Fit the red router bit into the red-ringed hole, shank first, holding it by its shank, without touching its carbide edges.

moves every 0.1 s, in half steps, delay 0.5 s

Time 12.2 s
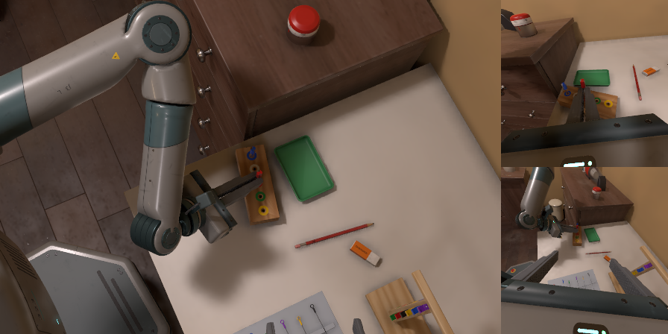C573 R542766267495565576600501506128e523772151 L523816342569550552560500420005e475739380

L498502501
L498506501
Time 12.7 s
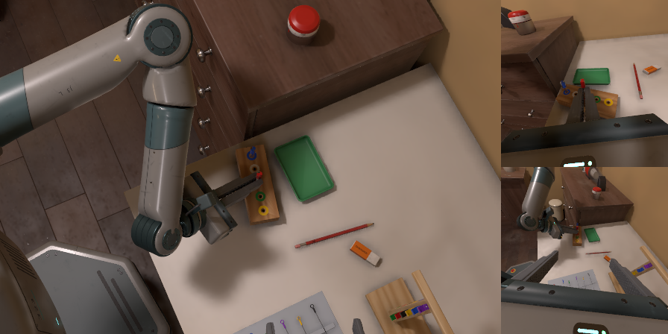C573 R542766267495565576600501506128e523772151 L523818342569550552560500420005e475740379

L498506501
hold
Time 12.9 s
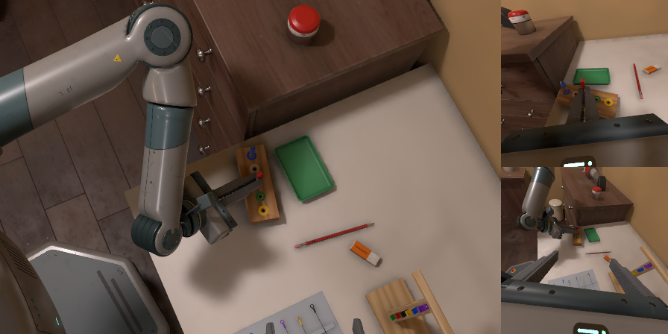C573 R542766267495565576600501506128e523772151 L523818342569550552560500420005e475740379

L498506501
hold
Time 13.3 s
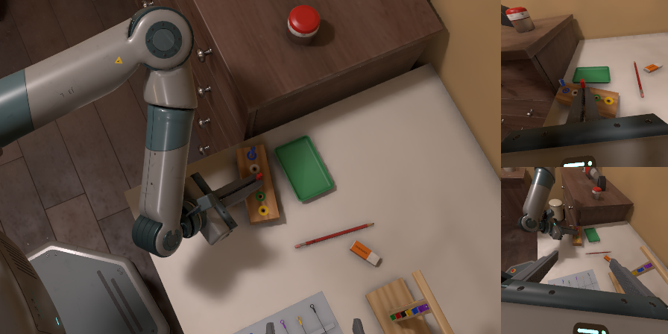C573 R542766267495565576600501506128e523772151 L523819342569550552560500420005e475742379

hold
L498504501
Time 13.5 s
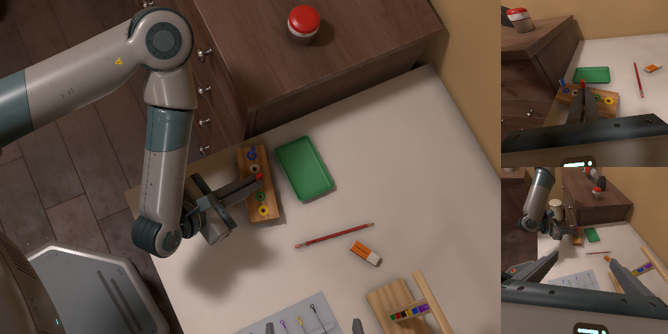C573 R541766267495565576600501506128e523772151 L523819342569549553560500420005e475742379

L498500501
L500496500
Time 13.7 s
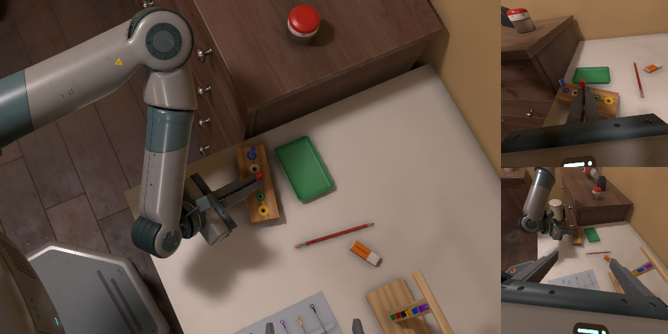C573 R541766267495565576600501506128e523772151 L523819342569549553560500420005e475742379

L500494500
hold
hold
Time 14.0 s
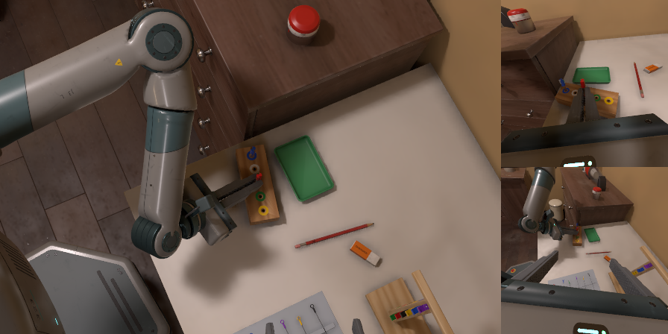C573 R541766267495565576600501506128e523772151 L523819342569549553560500420005e476742379

hold
hold
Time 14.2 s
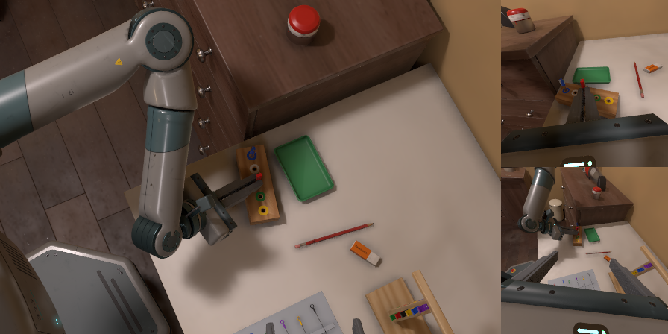C573 R542766267495565576600501506128e523772151 L523819342569549553560500420005e475742379

L498498501
hold
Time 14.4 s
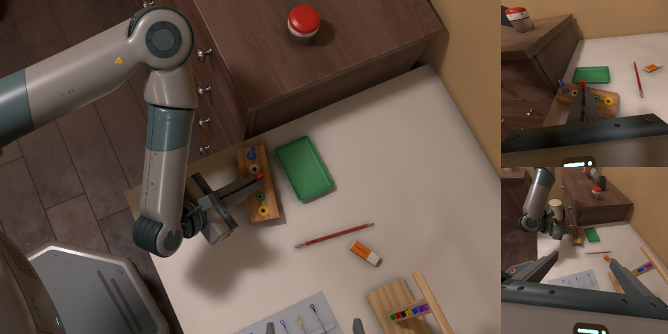C573 R542766267495565576600501506128e523772151 L523819342569550552560500420005e475742379

hold
L498500501
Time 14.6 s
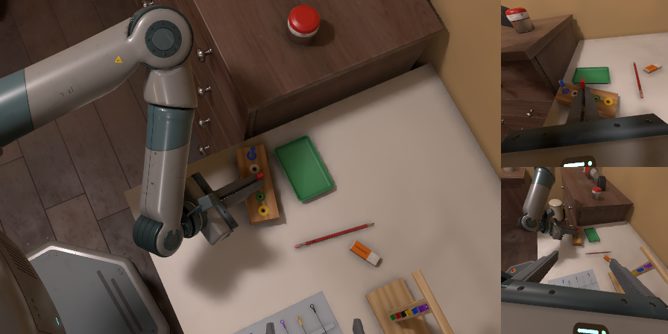C573 R542766267495565576600501506128e523772151 L523819342569550552560500420005e475741379

L498502501
L498504501
L498506501
L498506501
L498506501
hold
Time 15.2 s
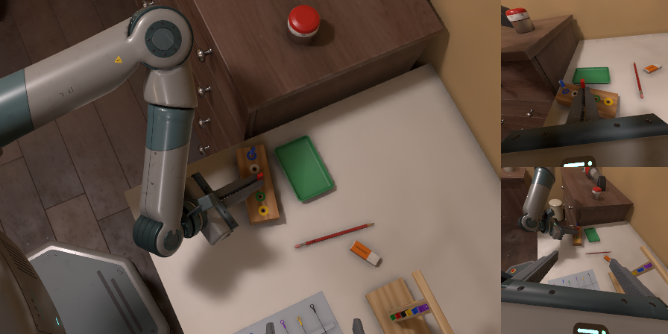C573 R542766267495565576600501506128e523772151 L524819342569550552560500420005e475741379

hold
hold
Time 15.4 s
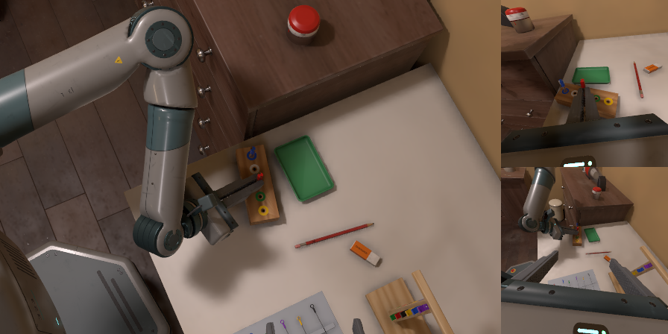C573 R542766267495565576600501506128e523772151 L524819342569550552560500420005e475742379

hold
hold
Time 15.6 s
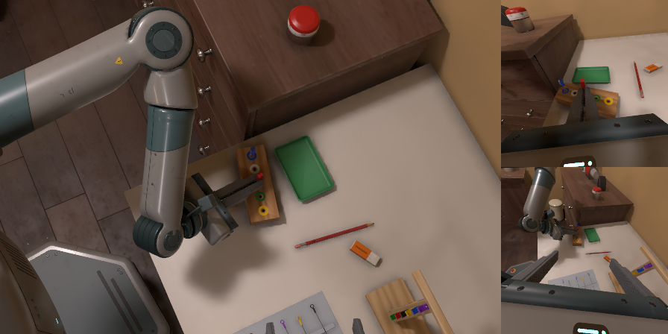C573 R542766267495565576600501506128e523772151 L524820342569550553560500420005e475742379

L496498501500500500535
hold
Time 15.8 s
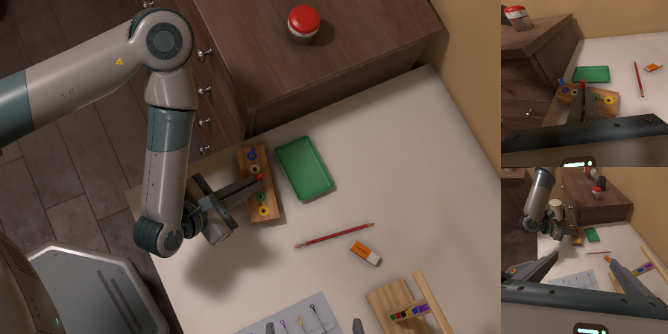C573 R542766267495565576600501506128e523772151 L524821342569550552560500420005e475743379

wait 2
L495496497
L484484488e506488486
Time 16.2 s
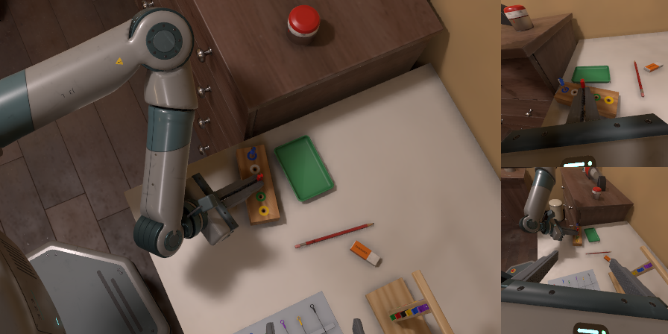C573 R542766267495565576600501506128e523772151 L524821342569550552560500420005e475743379

L471468477e513458472
L458444470e513438459
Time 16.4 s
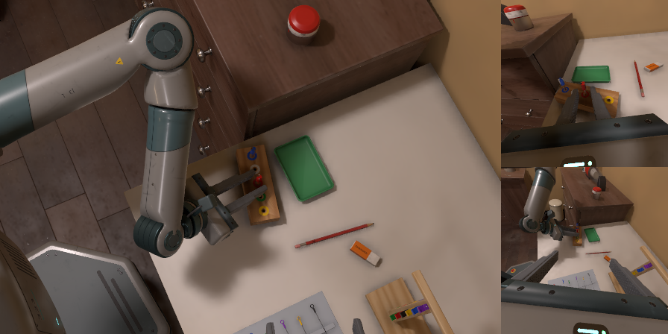C573 R542766267495565576600501506128e523772151 L524821342569550552560500420040e475743379

L451424466e511410451
L454418469e505402451
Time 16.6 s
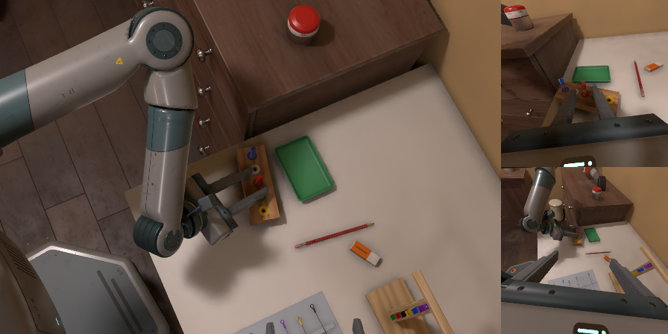C573 R542766267495565576600501506128e523772151 L523821342569550552560500420040e475743379

L464424477e498414463
L478448487
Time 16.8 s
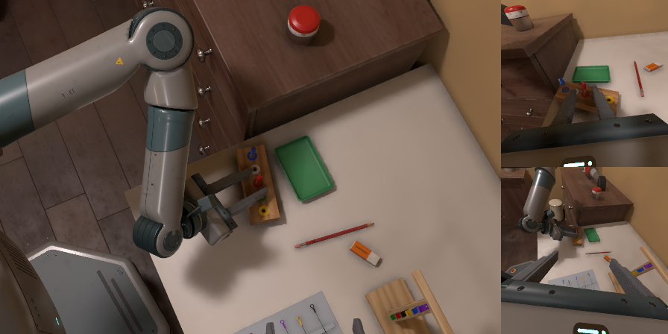C573 R542766267495565576600501506128e523772151 L523820342569550552560500420040e475742379

L488472495
hold
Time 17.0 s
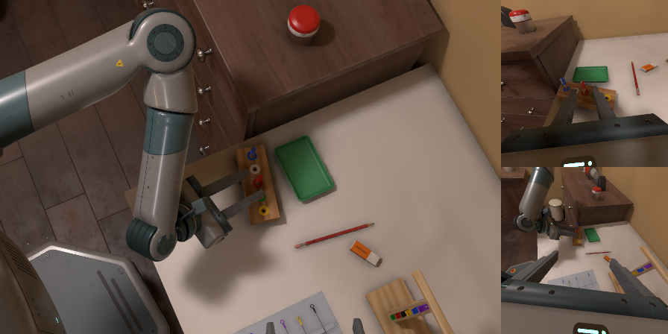C573 R542766267495565576600501506128e523772151 L520816339569550552560500420040e477737376

hold
hold
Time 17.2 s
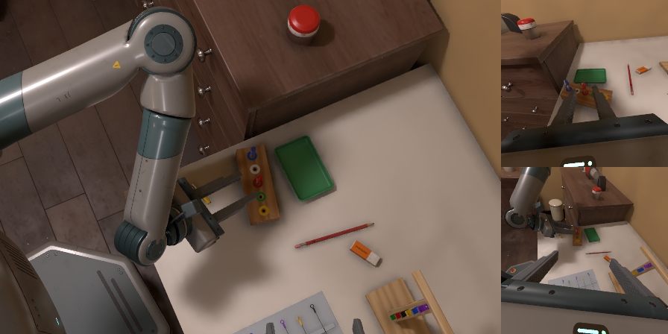C573 R542766267495565576600501506128e523772151 L516810336569550552560500420040e477729372

hold
hold
